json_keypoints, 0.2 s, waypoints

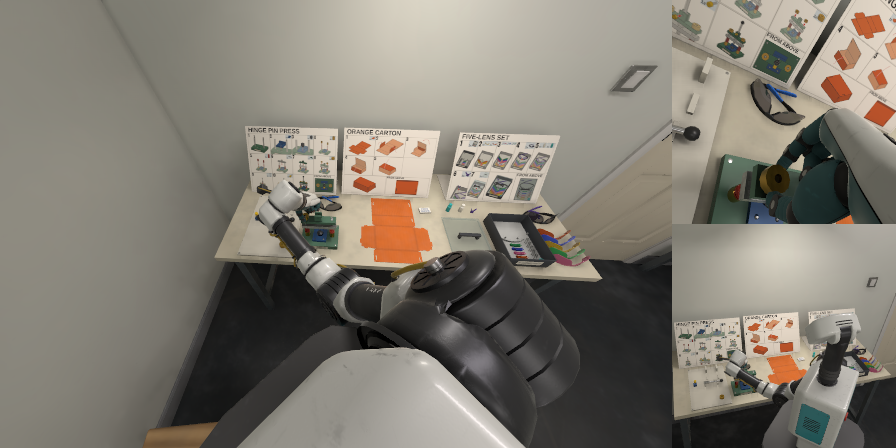R 537 -333 133, 0 1 -100, 43 -90 -1, 10, tips 13 28 124, 16 64 125, 6 43 67, -10 40 60, -21 39 54. Base. Head -41 51. Camera 48 -53 763, 47 -42 -78, -66 -75 0
{"arm": {"points": [536.6, -334.6, 252.6, 529.9, -319.4, 132.8, 543.1, -346.8, 132.4], "thumb": [12.8, 28.2, 123.9], "index": [15.8, 64.2, 124.7], "middle": [6.3, 43.1, 66.9], "ring": [-9.6, 39.9, 59.7], "little": [-21.1, 39.5, 53.7]}, "base": [0.0, 0.0, 0.000], "head": [-0.723, 0.888]}

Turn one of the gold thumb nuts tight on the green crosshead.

{"arm": {"points": [537.5, -331.8, 253.3, 538.7, -321.8, 133.3, 537.0, -341.8, 133.3], "thumb": [17.8, 42.2, 120.9], "index": [17.3, 53.6, 121.8], "middle": [6.3, 43.1, 63.9], "ring": [-9.7, 40.1, 58.2], "little": [-20.7, 39.6, 52.4]}, "base": [-0.1, 0.1, 0.000]}
